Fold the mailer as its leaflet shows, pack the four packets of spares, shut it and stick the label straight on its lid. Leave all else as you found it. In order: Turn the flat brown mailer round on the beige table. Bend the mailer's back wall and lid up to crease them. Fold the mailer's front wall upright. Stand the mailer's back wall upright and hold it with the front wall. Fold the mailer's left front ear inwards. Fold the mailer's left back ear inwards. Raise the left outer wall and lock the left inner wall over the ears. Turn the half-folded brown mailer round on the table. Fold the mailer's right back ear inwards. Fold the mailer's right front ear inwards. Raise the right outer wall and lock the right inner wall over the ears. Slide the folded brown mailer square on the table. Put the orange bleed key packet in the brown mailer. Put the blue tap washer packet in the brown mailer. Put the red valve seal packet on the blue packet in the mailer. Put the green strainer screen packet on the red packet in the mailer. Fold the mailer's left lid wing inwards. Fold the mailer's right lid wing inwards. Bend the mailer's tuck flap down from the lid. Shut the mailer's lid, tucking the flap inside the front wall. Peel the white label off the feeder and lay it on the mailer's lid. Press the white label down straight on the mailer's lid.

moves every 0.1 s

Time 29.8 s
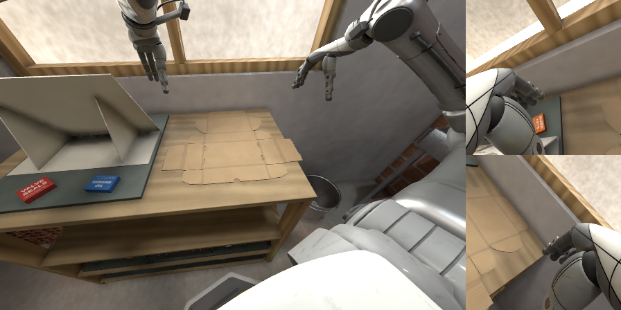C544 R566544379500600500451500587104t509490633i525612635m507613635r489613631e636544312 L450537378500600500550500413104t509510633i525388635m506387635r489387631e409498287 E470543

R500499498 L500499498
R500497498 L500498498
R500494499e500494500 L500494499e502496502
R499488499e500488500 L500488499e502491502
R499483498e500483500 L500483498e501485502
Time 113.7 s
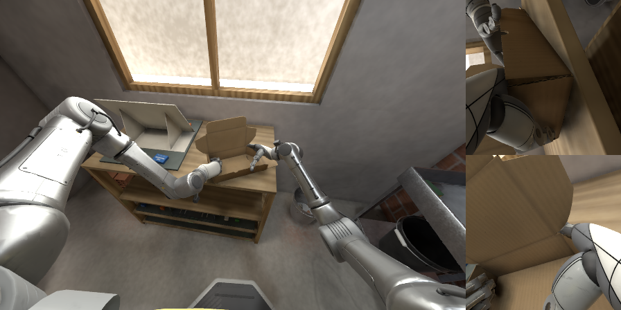C545 R518636388413543476482518597104t506463617i523637617m507634620r489637615e586624291 L475642381468552579407500462013t517457634i524430634m506427634r489430631e408550334 E503545

L500516500512502505500t501489496e503533498
L499517500513502506500t501489496e502535497
L497516501t501487496e505531498
Lt501486496e504526498
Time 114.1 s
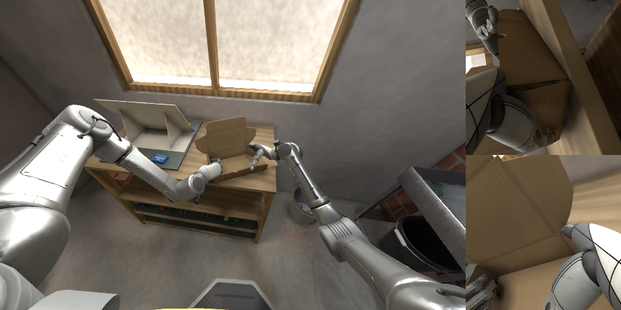C545 R518636388413543476482518597104t506463617i523637617m507634620r489637615e586624291 L475642380467549580408500462015t517460635i524430634m506427634r489430631e407554333 E503545

Lt501486496
Lt501486495
Lt501486495
Lt501486495
Lt501487496
Lt501487496
Lt501487496
Lt501486495
Lt501486495
Lt501486495
Lt501488496
Lt500498498i501498501m500499500r500497500
Lt498510499i501496501m500498500r500495500
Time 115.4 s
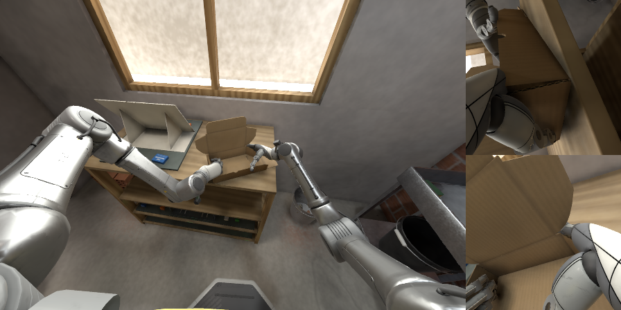C545 R518636388413543476482518597104t506463617i523637617m507634620r489637615e586624291 L475642380467550580408500462017t517461634i524429635m506426634r489429631e406555333 E503545

Lt498514500i501495501m500498501r500494500
Lt498514500
Lt499507500
Lt500502500
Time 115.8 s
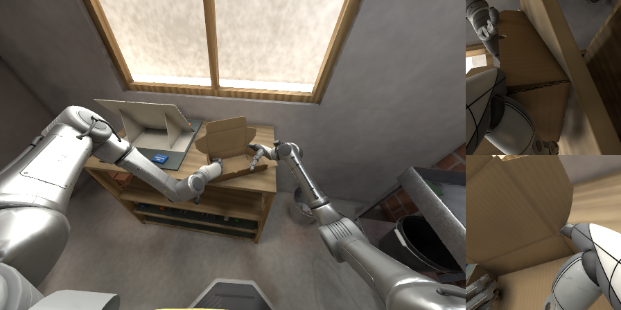C545 R518636388413543476482518597104t506463616i523637617m507634620r489637615e586624291 L475642380468550581407501463033t515474634i525425635m506425635r489424631e406555333 E503545

hold
Lt500499500
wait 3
L494514502508501504500
L494509503503501502500e493515495
L494504504499501500500e485509492
L494498504497501498500e488500494
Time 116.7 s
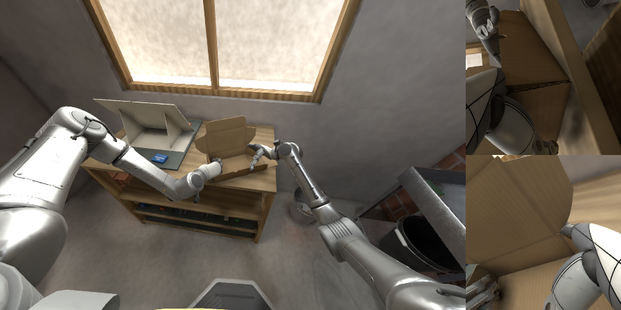C545 R517636388413543475482519597104t506463616i523636618m507634620r489637615e586624290 L475643379468555577407499462033t515474634i525425635m506425635r489424631e403555331 E503545

L496494503495502497500
L499493500492502495500
L503495496488501494500
Rt499505503i500497502r499498501 L504497494485500494500
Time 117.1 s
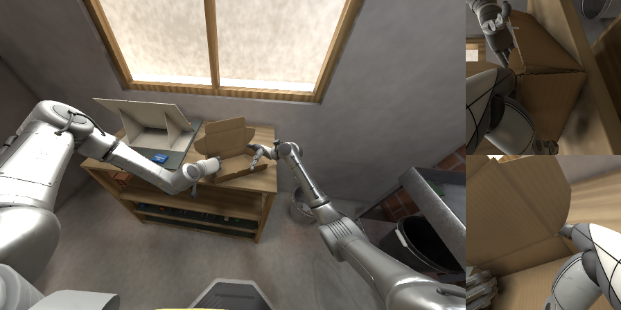C545 R517636387414543474480519596104t506462616i524634619m507634620r489636616e587623290 L475641379472564571407500463034t515474634i525423635m506425635r489424631e399549328 E503545

L504498493484500493500i499502500
L504499493484500493500e496486498
L504499494483500493500
L503499494482500493500i500502500
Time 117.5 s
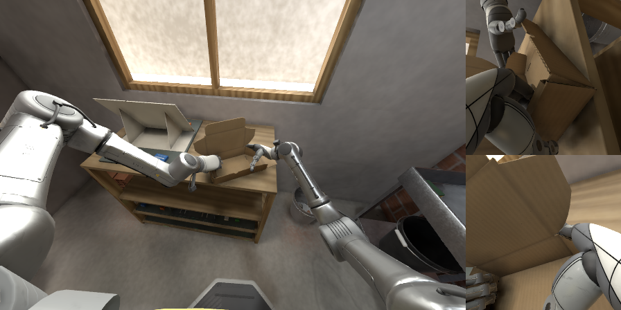C545 R517636387414543474480518596104t506462615i524633620m507634620r489636616e587623290 L477642376479583552407500463034t515474634i524424636m506425635r489424631e397543328 E503545

L503499494482500493500
L504500493483500493500
L503500495486500494500
hold
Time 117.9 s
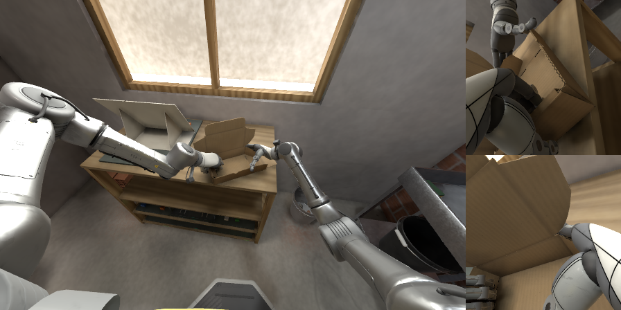C545 R517636387414543474480518596104t506462615i524633620m507634620r489636616e587623290 L478642373487594533407500463033t515474634i524425636m506425635r489424631e396539327 E503545

L501500499498500499500
hold
Li501501499
L500500499
hold
L500499498i500501500
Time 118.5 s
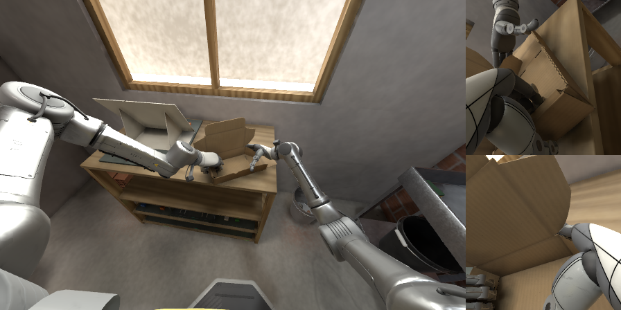C545 R517636387414543474480518596104t506462615i524633620m507634620r489636616e587623290 L478642373489595529407500463033t515474634i525425635m506425635r489424631e396539327 E503545

hold
L500500499
hold
hold
R501503500 L500500500498501499500t500499500i499500500m500502500r500501500
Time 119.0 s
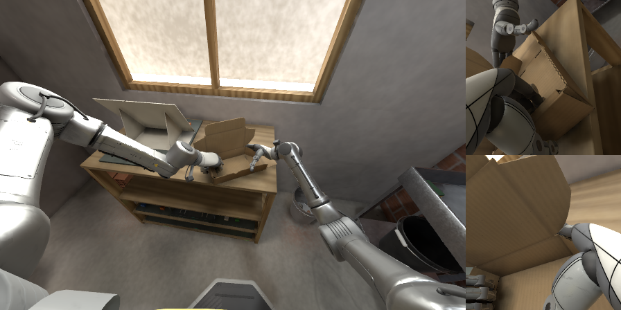C545 R517636387414543473480518596104t506462615i524633620m507634620r489636616e587623290 L478642372489595529407500463033t515474634i525425635m506425635r489424631e396539327 E503545

R500502501 L499501500497501499500t501495500m500505500r500504500
R500501502 L498502501496501499500m500505500
R500501502 L498503501496501499500t501496500m500500499r500504500
R500501502 L498502501496501498500t501496500m500499500r500504500
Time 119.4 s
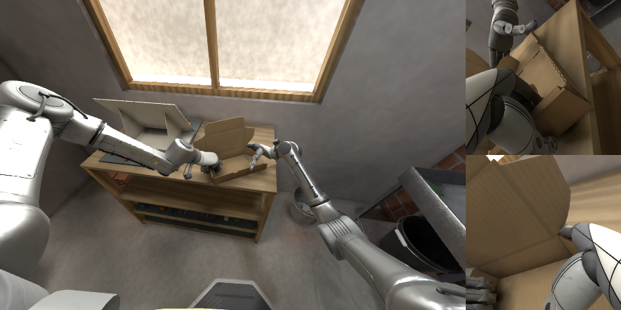C545 R517636388414543474480518596104t506462616i524632621m507634620r488635617e586623291 L478643373491597524406500465027t515469634i524425635m506427635r489429631e396539327 E503545

R500501501t499505504m500499501 L498502500496500498500r500504500
Rt499505504i501499501 L498501500497500499500t501497500r500504500
R500502500t499505504 L499501500t500495499i500503500m500502500r500501500
Rt499505503 L499500499499500500500t501482494i499510498m500506498r500502499
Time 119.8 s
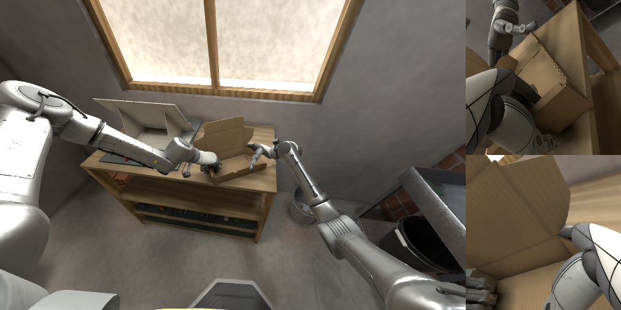C545 R517636388414543474480518596104t506462616i524632621m507633621r488634617e586623291 L477643373493598520406500465024t516466634i524425635m506427636r489431631e396539326 E503545

R500503500t499505503i501498501 Lt503471487i499517495m500509496r500503499
R500504500t499505503r500499500 L500499499t503468485i499516494m500509496r500505499
R500505499t499505503 Lt503472487i499513496m500507498
Rt499505503 L503496499t501476489i499509497
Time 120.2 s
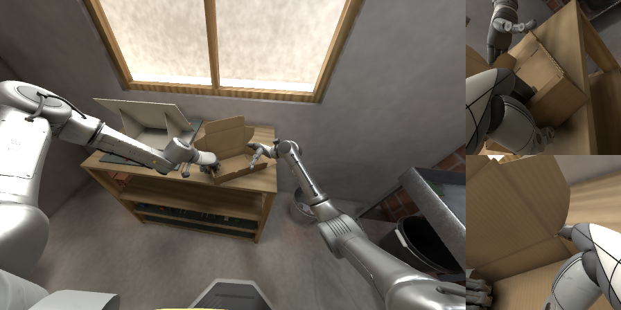C545 R517636389414543474480518596104t506462616i525632621m507633621r488634617e586622292 L476644372493598519406500465004t518456631i524436633m507436633r489435630e395539326 E503545

Rt499505503r500501500 Lt501475489i499510497m499505499r500502500
Rt499506504 Lt502474488i499512496m499506498r500503499
Rt499506504 L502497500t502473488m500507498
Rt499506504r500499500 Lt501473487i499513495m500508497r500503499
Rt499505504 Lt501473487
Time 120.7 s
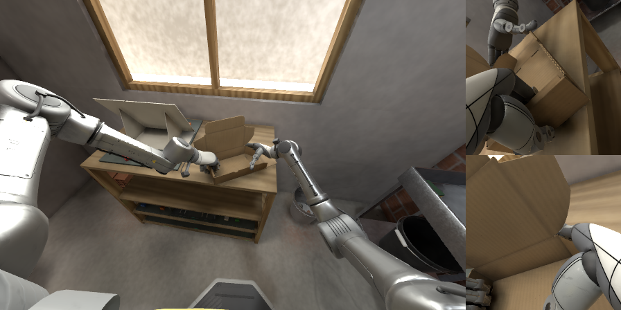C545 R517636389414544473480518596104t506462616i525632621m507633621r488634617e586622292 L476643372493598519406500465004t518456632i525436633m506436634r489436630e395538326 E503545

Rt499505504 Lt501473487
Rt499505503 Lt501473487
Rt499506503r500501500 Lt500479491i498510497m500506498
Rt500506503 L503499499t500493497i499503499m500502499r500501500
R499504499t499506504 L502499499501500500500t500500499i500499500m500499500r500499500
R499504500t499506504r500499500 L502499501504500501500t500500499
Rt499506504 L502498502509500503500t500499500
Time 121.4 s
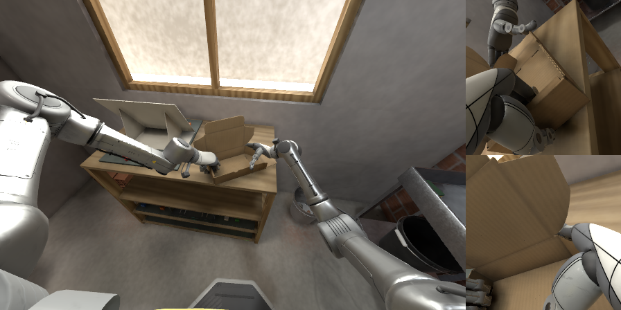C545 R517636389414543473480519596104t506462616i525631621m507633621r488634617e586622292 L476643373492597521406500465008t517459632i525434634m506435634r489435631e395539326 E503545

R499504499t499505504 L501498504512499505500
Rt499505504r500501500 L500497505514499506500e503506502
Rt499505503 L500498505515499506500t501496499e504507503
Rt499505503 L500498505516499506500t501495498
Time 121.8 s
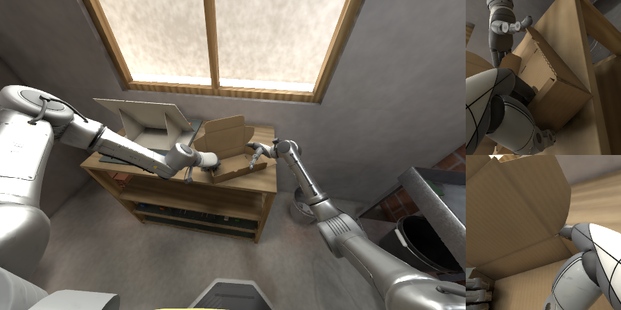C545 R517636389414543474480519596104t506462616i524632621m507633621r488635616e586622292 L476643375485591539407500464010t517461633i525434634m506434634r489435631e395541326 E503545

Rt499505503r500499500 L499499505517499506500t501494498
Rt499505503 L499499505518500507500t501493497i500502499m500501499
L499499505518500507500t501492497m500502499
L499500505518500507500t500501500i500496501m500498501r500499501e509514505
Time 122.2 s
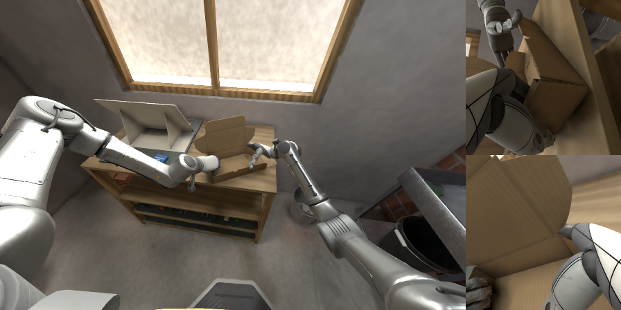C545 R517636389414543475481518596104t506463616i524633620m507633621r488634616e586622292 L475642378476577559407500463009t517459633i525435633m507434634r489435631e396547327 E503545

L498500506519500507500t500498500i500498501m500499501r500501501
L498501506517500507500t500493498i499502500m500501500
L498501503511500505500t501485495i499509498m500504499
L499500501t501487496i499507498r500504499
